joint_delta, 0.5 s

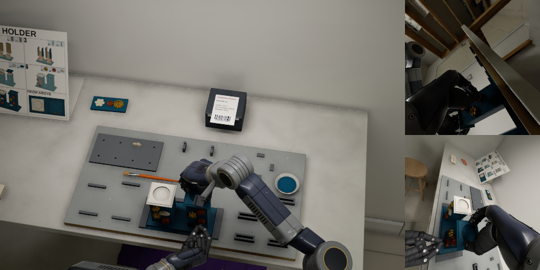R joints 35 88 -70 90 91 -73 -6, 509 -51 186, 0 0 -100, 50 87 0, 42, tips 15 18 124, 24 75 125, 7 75 125, -10 40 66, -21 39 59. L joints 58 21 -118 111 -54 -30 -20, 450 -64 85, 100 0 0, 0 100 0, 0, tips 15 -44 124, 24 -50 126, 6 -51 124, -10 -43 56, -22 -42 51. Torso joints 487. Base. Camera -311 -239 1621, 57 12 -81, 18 -98 -2

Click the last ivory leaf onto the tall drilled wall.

R505490492505493506501504t504497501i500500500m499502501r500500500l500500500 L518508457516478475519500t502493497i499504498m501501499r499500500l500500500 B500500500
